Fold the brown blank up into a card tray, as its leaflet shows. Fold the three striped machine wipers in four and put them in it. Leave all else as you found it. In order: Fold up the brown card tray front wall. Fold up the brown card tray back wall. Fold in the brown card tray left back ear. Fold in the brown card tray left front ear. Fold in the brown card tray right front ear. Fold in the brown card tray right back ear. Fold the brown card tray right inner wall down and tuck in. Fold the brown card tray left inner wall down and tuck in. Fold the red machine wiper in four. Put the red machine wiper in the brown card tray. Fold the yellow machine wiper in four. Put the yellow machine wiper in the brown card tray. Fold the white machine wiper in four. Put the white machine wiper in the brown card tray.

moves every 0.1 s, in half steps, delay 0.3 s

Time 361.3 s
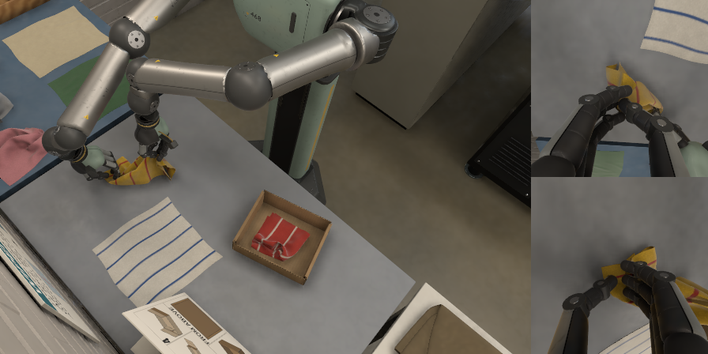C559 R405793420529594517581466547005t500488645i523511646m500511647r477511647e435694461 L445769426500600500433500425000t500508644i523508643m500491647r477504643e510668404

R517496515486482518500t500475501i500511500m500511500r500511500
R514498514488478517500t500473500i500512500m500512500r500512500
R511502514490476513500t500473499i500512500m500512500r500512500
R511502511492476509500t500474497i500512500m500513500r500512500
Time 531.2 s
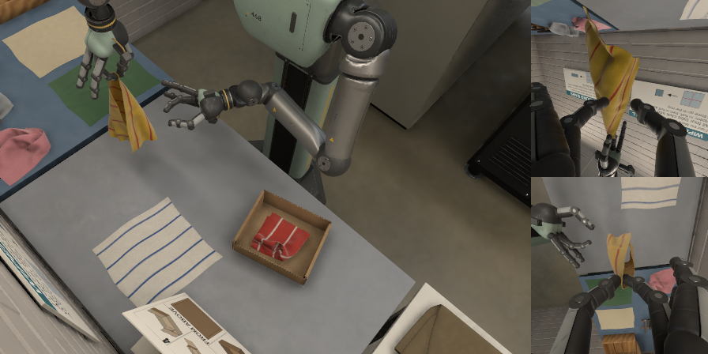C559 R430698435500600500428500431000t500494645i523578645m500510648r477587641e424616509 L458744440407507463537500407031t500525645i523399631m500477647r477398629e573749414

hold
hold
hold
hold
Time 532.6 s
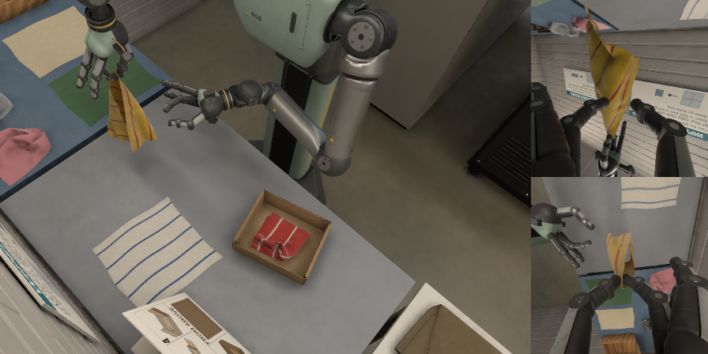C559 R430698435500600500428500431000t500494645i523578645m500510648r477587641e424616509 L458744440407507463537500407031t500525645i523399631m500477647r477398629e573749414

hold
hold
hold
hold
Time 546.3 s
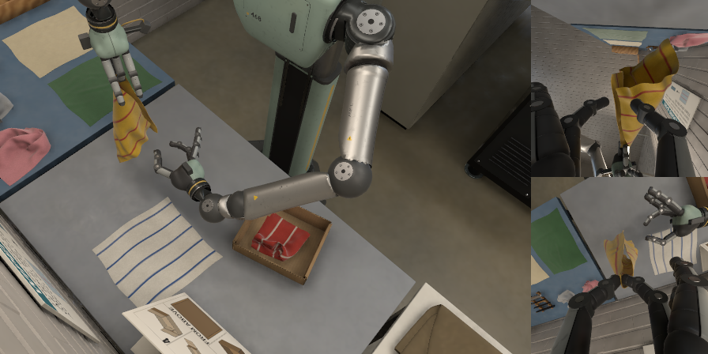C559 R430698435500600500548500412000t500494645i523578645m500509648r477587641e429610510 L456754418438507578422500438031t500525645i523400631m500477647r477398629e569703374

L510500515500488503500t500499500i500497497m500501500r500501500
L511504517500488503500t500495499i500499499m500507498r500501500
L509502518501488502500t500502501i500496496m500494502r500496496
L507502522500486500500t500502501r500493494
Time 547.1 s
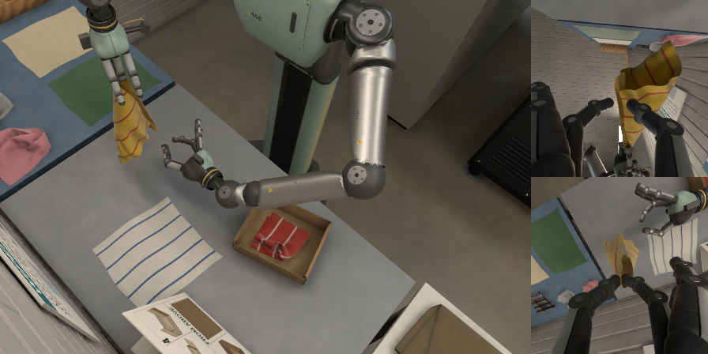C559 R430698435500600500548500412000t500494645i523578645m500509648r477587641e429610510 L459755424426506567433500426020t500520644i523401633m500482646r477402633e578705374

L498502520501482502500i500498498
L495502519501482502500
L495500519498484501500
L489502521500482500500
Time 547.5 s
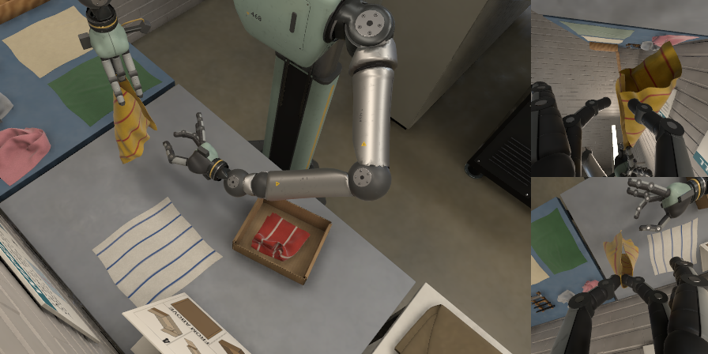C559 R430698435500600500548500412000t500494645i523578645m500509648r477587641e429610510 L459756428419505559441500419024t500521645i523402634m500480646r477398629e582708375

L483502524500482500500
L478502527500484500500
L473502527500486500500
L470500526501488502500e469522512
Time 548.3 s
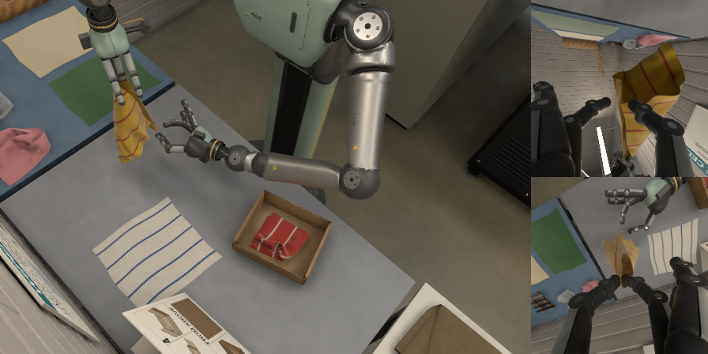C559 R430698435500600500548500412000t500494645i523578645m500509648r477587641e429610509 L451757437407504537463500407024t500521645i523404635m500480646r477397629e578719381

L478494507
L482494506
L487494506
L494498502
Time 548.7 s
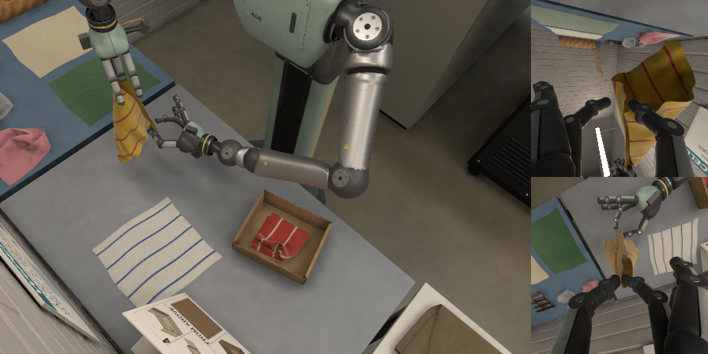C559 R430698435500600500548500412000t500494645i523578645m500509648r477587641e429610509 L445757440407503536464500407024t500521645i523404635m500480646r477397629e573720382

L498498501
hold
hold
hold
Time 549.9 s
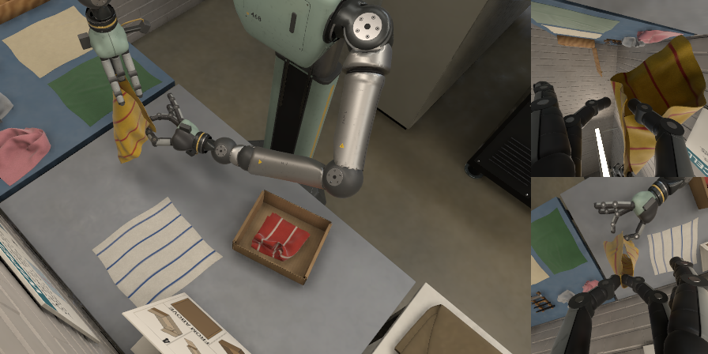C559 R430698435500600500548500412000t500494645i523578645m500509648r477587641e429611510 L442756441407503536464500407024t500521645i523404635m500480646r477397629e570721383

L498496497t500495500m500504500
hold
L500496500m500504500
Lt500495500m500504500
Lm500504500
Lt500496500m500504500
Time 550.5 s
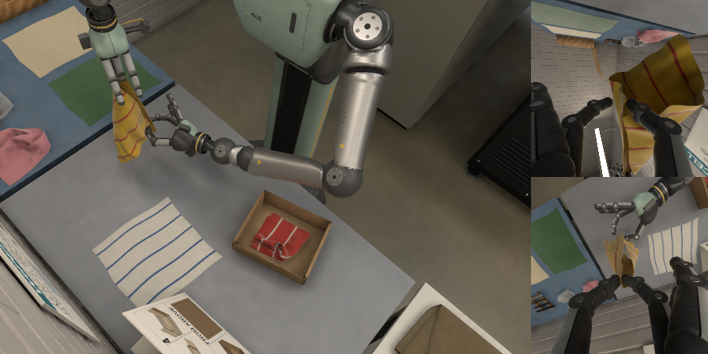C559 R430698435500600500548500412000t500494645i523578645m500509648r477587641e429611510 L441756440407503536464500407018t500518645i523399631m500483646r477397629e570721383

Lt500495500m500504500
Lm500504500
Lt500496500m500504500
Lt500495500m500504500
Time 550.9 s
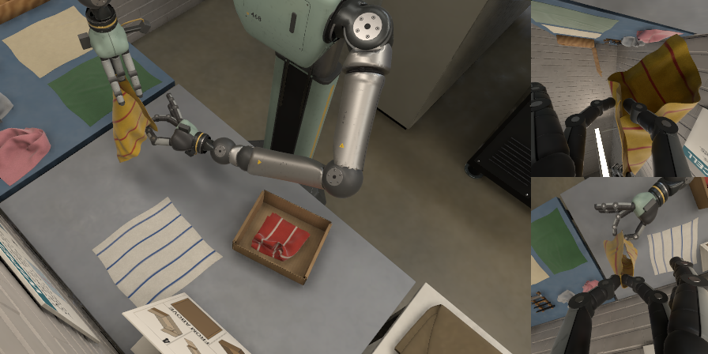C559 R430698435500600500548500412000t500494645i523578645m500509648r477587641e429611510 L441756440407503536464500407009t500514645i523399631m500487646r477397629e570721383

Lm500504500
Lt500495500m500505500
Lt500495500
Lt500494499m500507499
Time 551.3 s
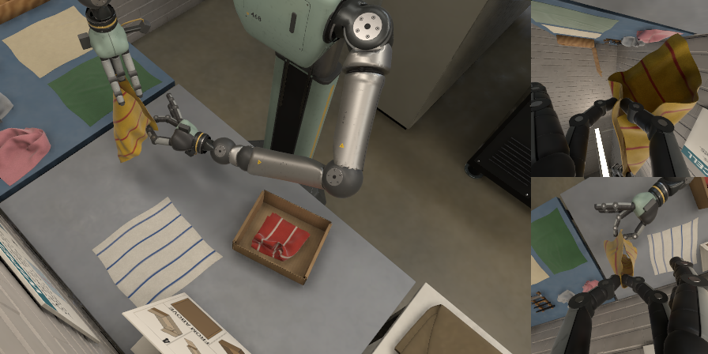C559 R430698435500600500548500412000t500494645i523578645m500509648r477587641e429611510 L441756440407503536464500407001t500509645i523399631m500491647r477397629e570721383

Lt500496498m500507497r500501501
Lt500489495i500501501m500517492r500504504
Lt500484491i500504503m500526486r500506505
Lt500481490i500507506m500528484r500506505
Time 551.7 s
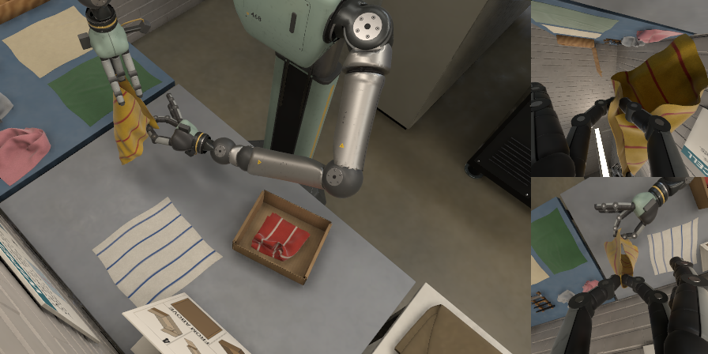C559 R430698435500600500548500412000t500494645i523578645m500509648r477587641e429611510 L441756440407503536464500407000t500508646i523399631m500491648r477397629e570721383

Li500507505r500506505
Li500506505r500506505
Li500507505r500506505
Li500507504r500506504
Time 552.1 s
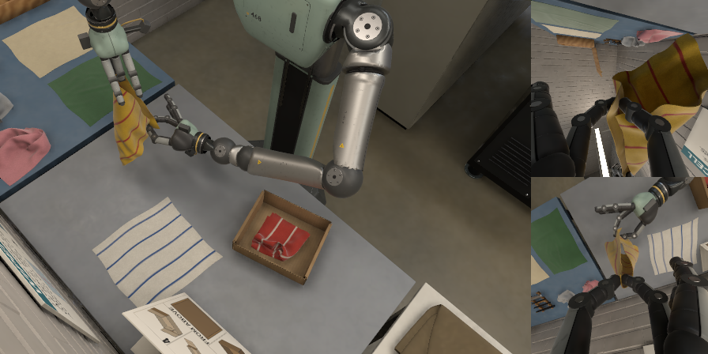C559 R430698435500600500548500412000t500494645i523578645m500509648r477587641e429611510 L441756440407503536464500407000t500508646i523404635m500491648r477403634e570721383

Li500504503
Li500504502r500503502
Li500504502r500504503
R501498502500502500500 L504498499499500498500i500502501r500505503
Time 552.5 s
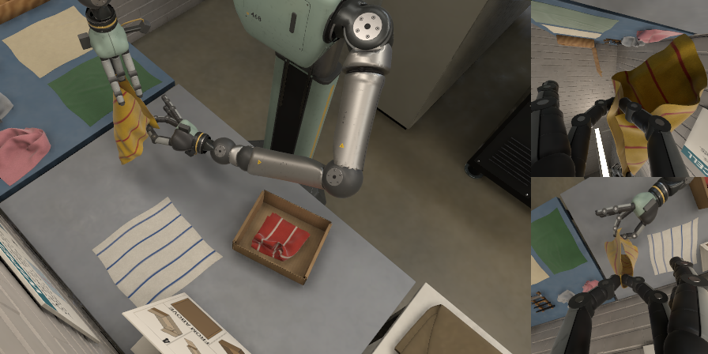C559 R430698435500600500548500412000t500494645i523578645m500509648r477587641e429611510 L441756440407503536464500407000t500508646i523412640m500491648r477410639e570721383

R501498502499504498500 L508496497496500495500i500503501r500502501
R504498502500506497500e502498496 L512492493495500494500i500503502r500499499
R504498502500508497500 L515490490495502494500r500501500
R501498502499512498500 L517490486497502492500i500503502
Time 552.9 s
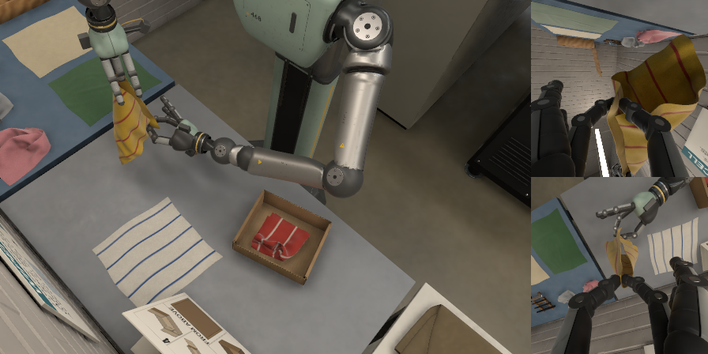C559 R430698435500600500547500412000t500494645i523578645m500509648r477587641e429611510 L441756440407505536464500407000t500508646i523415642m500491648r477414642e570720382

R501498502499514498500 L519488485495502491500i500501500r500504502
R502498503500514497500 L519484482493502488500i500499499r500504502
R502498503499516496500 L522482483492502486500i500499499r500504502
R501500502498518497500 L524480481492504486500i500502500
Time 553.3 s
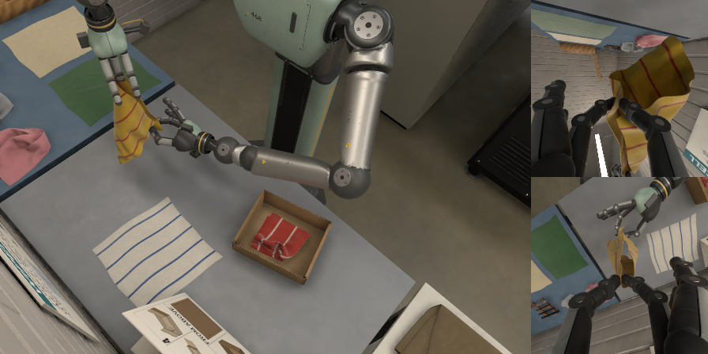C559 R430698435502600500541499409000t500494645i523578645m500509648r477587641e428611510 L445754437407511536463499407000t500508646i523419644m500491648r477416642e573716379

R501500502498518497500 L524480479492504486500r500503501
R501498502499520496500 L525480477490504485500i500503501
R501498502499522496500 L527482476490502485500i500502501r500502501e515446480
R501498502499522496500 L529480475491502482500
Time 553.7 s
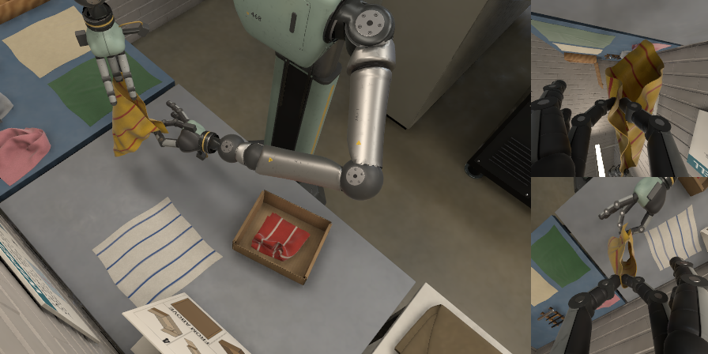C559 R430698435504600499529498404000t500494645i523578645m500509648r477587641e427612511 L449751433410522537461497408000t500508646i523420644m500491648r477420644e577707375

R501498504499524496500 L529478475490504480500
R501498504499524496500 L529474475490504480500r500501500
R501498504498524494500 L527474476490504480500
R501498502498526494500e492508506 L527470476490506480500
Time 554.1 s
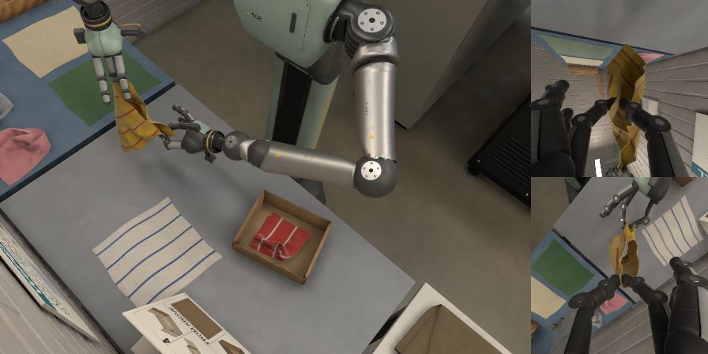C559 R430698435507600497513496401000t500494645i523578645m500509648r477587641e425614512 L455747427414536537459496409000t500508646i523422645m500491648r477422645e581696371

R501500502499526496500 L526468475488506479500
R501502502499526496500 L526470475488504479500
R501508504498528494500 L525472473488504479500
R501512504498528494500 L523476474488504479500
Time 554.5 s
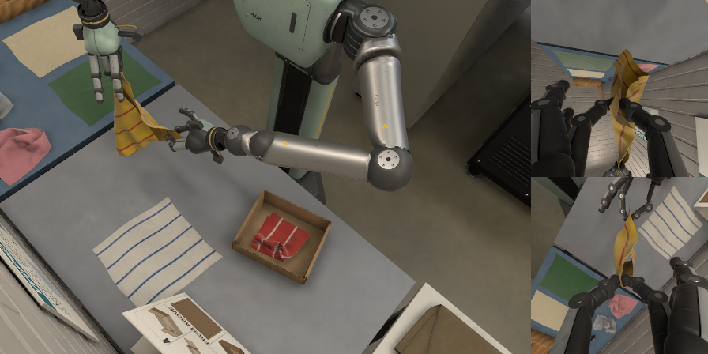C559 R430698435511599495494495400000t500494645i523578645m500509648r477587641e422616514 L461742422422551537455495411000t500508646i523423645m500491648r477423645e585684368

R501516504498526494500 L521476478488504479500
R500518503497522492500 L520478480487504477500e478444502
R500518503494518487500 L518478478487504477500e477444503
R500520503493514485500 L517478479488504479500e478450505
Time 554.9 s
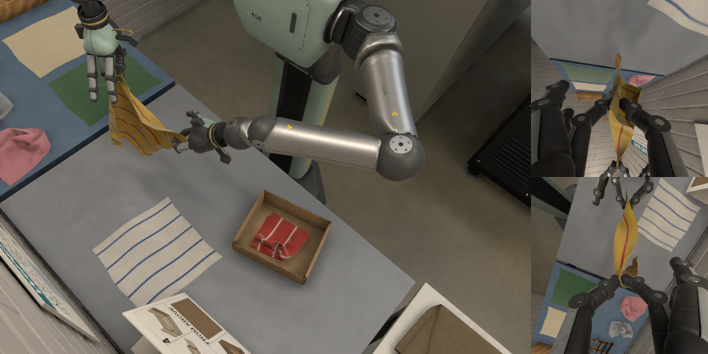C559 R430700435513599491474495404000t500494645i523578645m500509648r477587641e419619517 L466737416432565534452495413000t500508646i523423645m500491648r477423645e585672367

R498522504492512483500 L514480482488504479500e472454507
R500522503492510483500 L510478484487504480500
R500522503492510483500 L510480484488504481500
R500522503492510483500 L509480485490504480500
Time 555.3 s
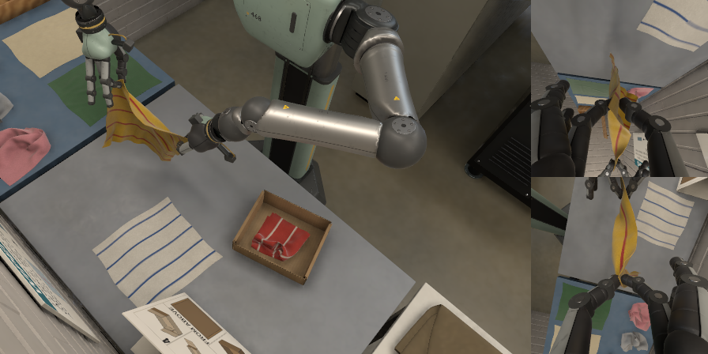C559 R430705435521597485461495408000t500494645i523578645m500509648r477587641e415625521 L470733411444578529448495415000t500508646i523423645m500491648r477423645e582661368

R501522504492510483500 L507480487490504480500
R501524504493508485500 L506480488490504480500
R500522503493508485500 L507482489489504483500
R501520502493508485500e491526517 L507484489490504485500
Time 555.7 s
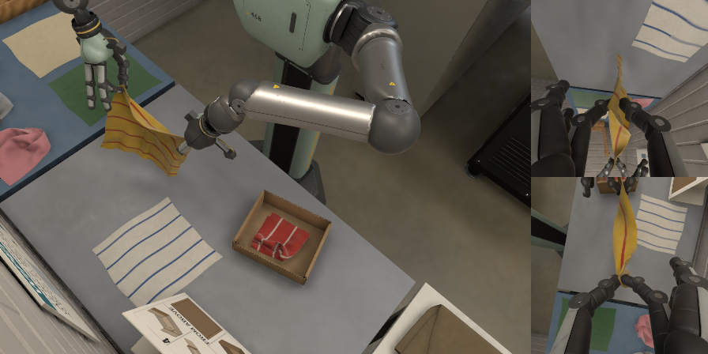C559 R430710435532592478453495412000t500494645i523578645m500509648r477587641e410633527 L472729407457587524445496417000t500508646i523423645m500491648r477423645e575651370

R502520503494508487500 L507486489490504485500
R502518503494508489500 L505486491492502486500
R501518502494508489500 L504486492492502486500
R501516502494506489500 L503486495493502488500
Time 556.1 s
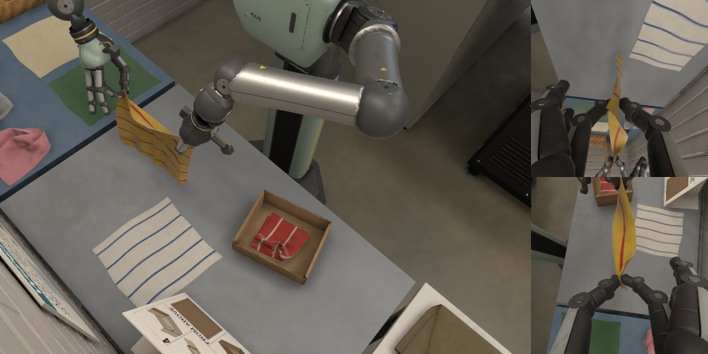C559 R429715435540587472447497415000t500494645i523578645m500509648r477587641e407641532 L473726404470594518442497419000t500508646i523423645m500491648r477423645e568644373

R501514502495506491500 L502488496494502489500
R501514502497506492500e492530506 L503490495494502489500
R503512500497504492500e492528506 L505492496495502491500
R501508502498504494500e495520504 L503492498497502492500
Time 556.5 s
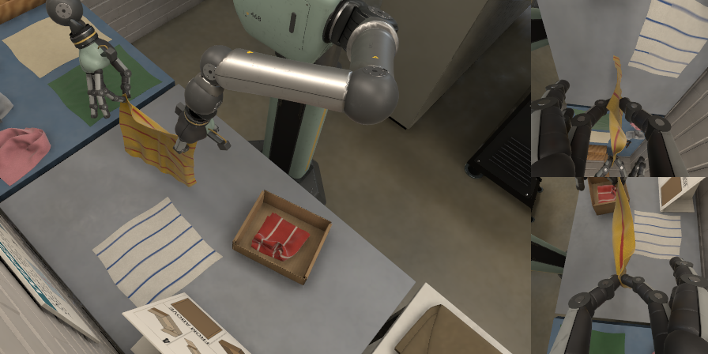C559 R429719436546582466443498418000t500494645i523578645m500509648r477587641e405646536 L474723402479597514440498420000t500508646i523423645m500491648r477423645e562639376

R503504500498502497500 L503494498496500495500
R504502502 L502496499498500497500
R504500502499500498500
hold
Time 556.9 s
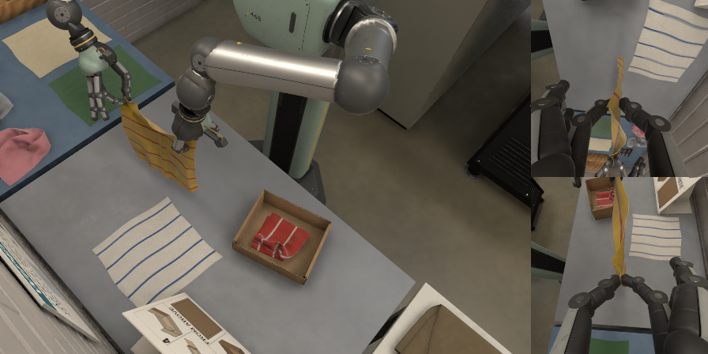C559 R429722436548579463440499420000t500494645i523578645m500509648r477587641e404651538 L474722401486598511439500421000t500508646i523423645m500491648r477423645e557636379

hold
hold
hold
hold
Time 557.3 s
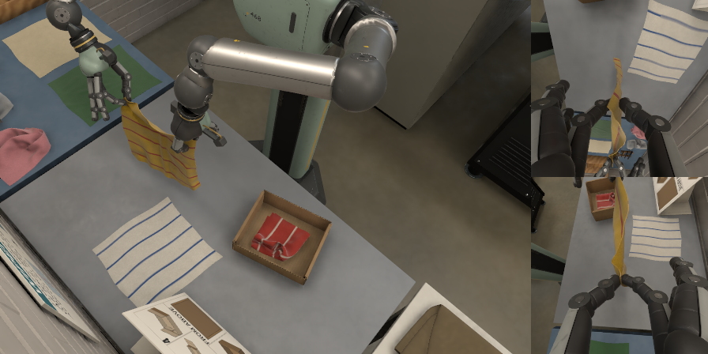C559 R429722436549579462440499420000t500494645i523578645m500509648r477587641e404653539 L474722401487599510439500421000t500508646i523423645m500491648r477423645e556635380

hold
hold
R504498499 L504498499
L506498498
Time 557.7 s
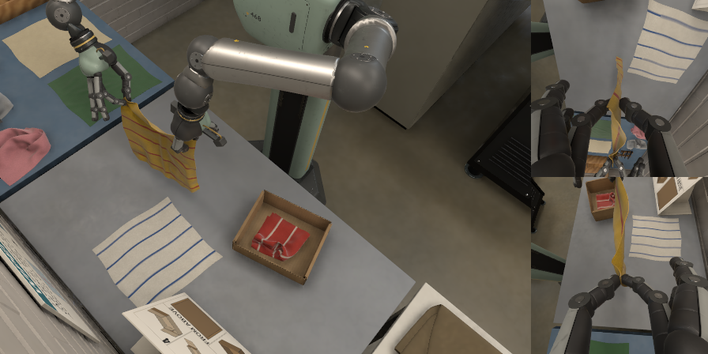C559 R429722436549579462440499420000t500494645i523578645m500509648r477587641e404653539 L474722401487599510439500421000t500508646i523423645m500491648r477423645e556635380

R504498499
hold
hold
hold
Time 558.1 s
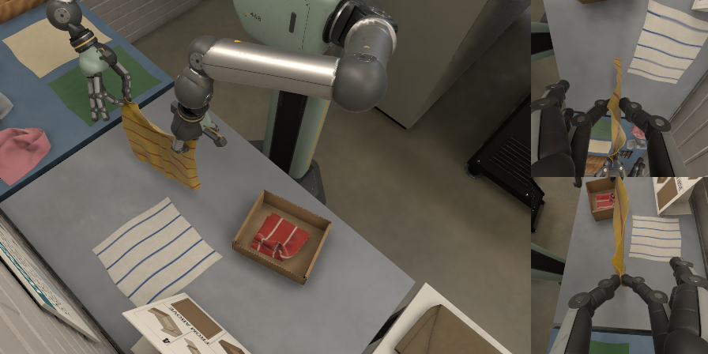C559 R429722435549579462440499420000t500494645i523578645m500509648r477587641e404652539 L474722401487599510439500421000t500508646i523423645m500491648r477423645e556635380

hold
hold
hold
hold
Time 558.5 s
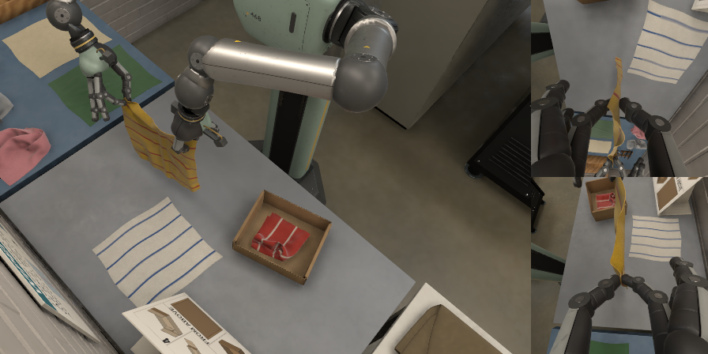C559 R429722435549579462440499420000t500494645i523578645m500509648r477587641e404652539 L474722401487599510439500421000t500508646i523423645m500491648r477423645e556635380

hold
hold
hold
hold
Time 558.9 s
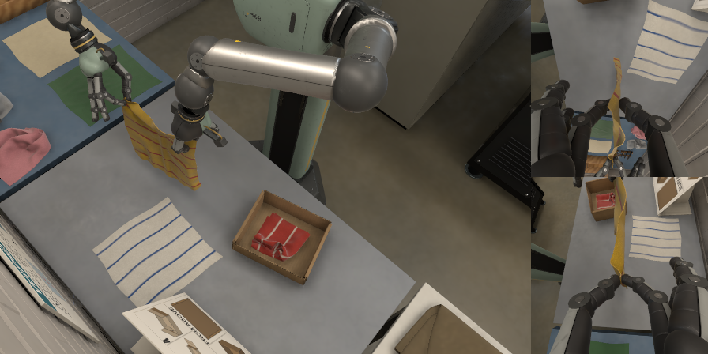C559 R429722435549579462440499420000t500494645i523578645m500509648r477587641e404652539 L474722401487599510439500421000t500508646i523423645m500491648r477423645e556635380

hold
hold
hold
R507498505 L507498505
R509498508 L509498508
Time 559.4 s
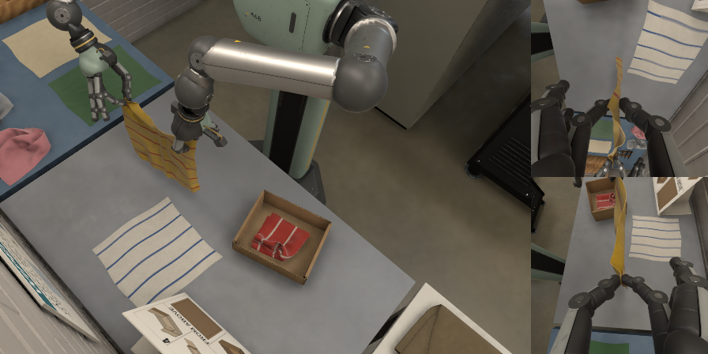C559 R429722435549579462440499420000t500494645i523578645m500509648r477587641e404652539 L474722401487599510439500421000t500508646i523423645m500491648r477423645e556635380

R513498513 L513498513
R518498519 L516498518e509496498
R521498524 L523500523e512496499
R524500527 L527500527e513498497
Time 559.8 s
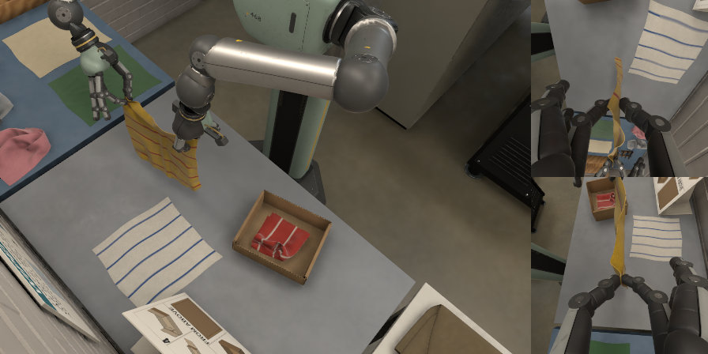C559 R430722436549579462440499420000t500494645i523578645m500509648r477587641e404653540 L475722402487599510439500421000t500508646i523423645m500491648r477423645e557635380

R526500530501502502500 L526502530501502502500e512502496
R527500535 L528502532
R530502535 L530504535
R531502536 L531504536
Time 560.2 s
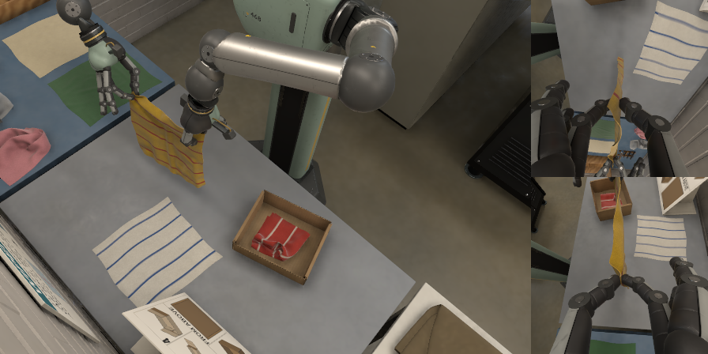C559 R434722442549579462440499420000t500494645i523578645m500509648r477587641e404654545 L479722407486599510439500421000t500508646i523423645m500491648r477423645e559634379

R530502538 L531504536
R531504539 L534506537
R533508538 L531508536
R533510535 L530510535
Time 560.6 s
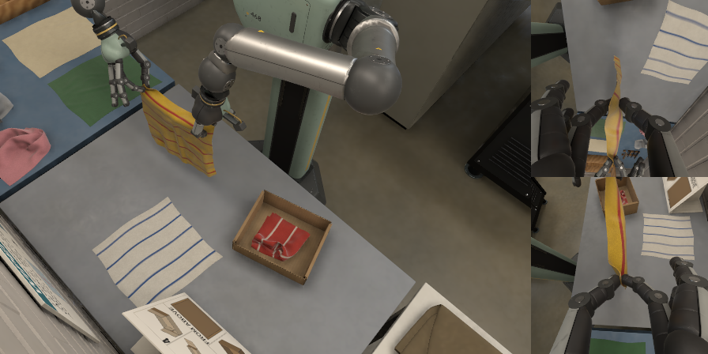C559 R439723448548579462439499420000t500494645i523578645m500509648r477587641e406657552 L484723414486598510439500421000t500508646i523423645m500491648r477423645e562634378

R529514533 L529514533
R528514532 L528514532e500500500
R525514529 L525514529
R523512525 L523512525
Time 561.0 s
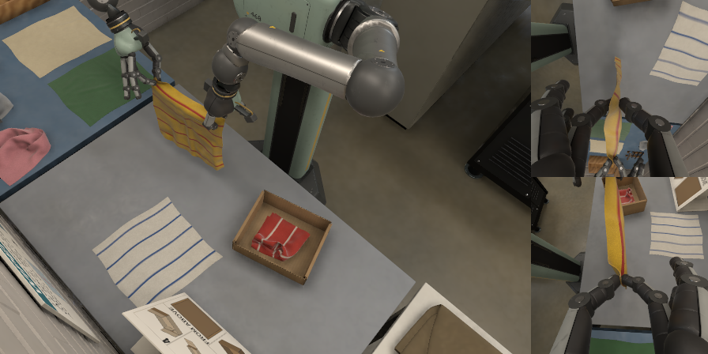C559 R446725457548579462439499420000t500494645i523578645m500509648r477587641e408662560 L491725422486598510439500421000t500508646i523423645m500491648r477423645e563635378

R520512522 L520512522
R518510519 L518510519
R513506513 L513508513
R510504510 L509504508
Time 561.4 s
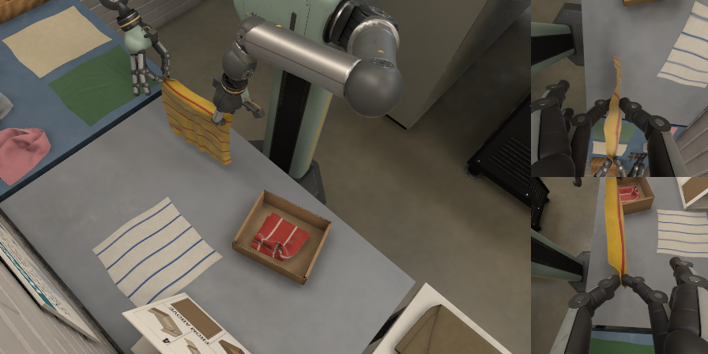C559 R451728463548579462439499420000t500494645i523578645m500509648r477587641e410666565 L496728428486598511439500421000t500508646i523423645m500491648r477423645e563636378

hold
L504500502
hold
hold
